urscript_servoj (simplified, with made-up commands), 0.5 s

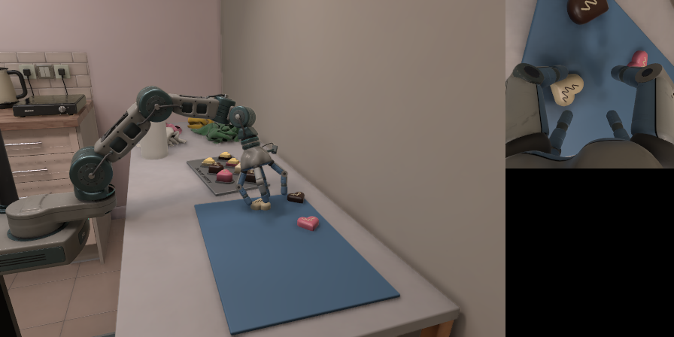R joints -2 -4 40 69 45 54 75, 734 -104 61, 18 -40 -90, -37 -88 31, 96, tips 0 -58 157, 57 0 157, 0 57 157, -58 0 158. Torso joints 577. Base. Camera 394 -1010 517, 29 89 -35, 95 -30 1
servoj([-0.0304, -0.0727, 0.6937, 1.1958, 0.7844, 0.9423, 1.3034])
rq_move(102)
set_thumb([0.000, -0.058, 0.157])
set_index([0.057, 0.000, 0.157])
set_middle([0.000, 0.057, 0.157])
set_ring([-0.058, 0.000, 0.158])
set_torso([0.577])
set_base([0.000, 0.000, 0.0000])

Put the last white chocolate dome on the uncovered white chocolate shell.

servoj([-0.0239, -0.0737, 0.6854, 1.2657, 0.7221, 0.8970, 1.3730])
rq_move(104)
set_thumb([0.000, -0.057, 0.157])
set_middle([0.000, 0.056, 0.157])
set_ring([-0.057, 0.000, 0.158])
set_base([0.000, 0.000, -0.0001])
